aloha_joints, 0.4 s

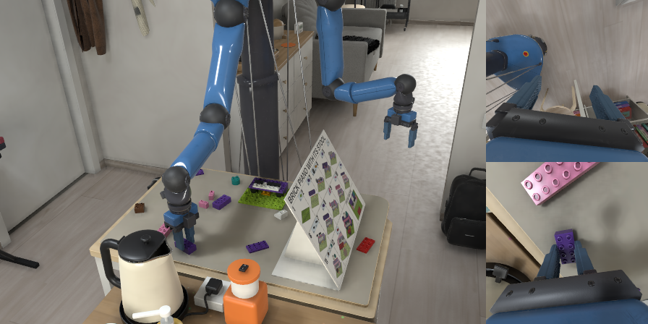R joints 48 31 57 0 -88 -67, 437 -616 38, 0 0 -100, -32 95 0, 30. L joints 15 -2 114 0 -112 -93, 406 301 97, 0 0 -100, 98 20 1, 94. Torso joints 735. Base. Camera 1527 -988 938, -77 41 -49, 50 86 -6
[0.253, -0.026, 1.983, -0.003, -1.951, -1.620, 1.00, 0.842, 0.546, 0.995, -0.003, -1.541, -1.168, 0.32, 0.735, 0.000, 0.000, 0.000]

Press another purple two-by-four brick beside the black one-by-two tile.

[0.254, -0.026, 1.983, -0.003, -1.951, -1.620, 1.00, 0.817, 0.403, 1.325, 0.003, -1.730, -1.175, 0.00, 0.735, 0.000, 0.000, 0.000]
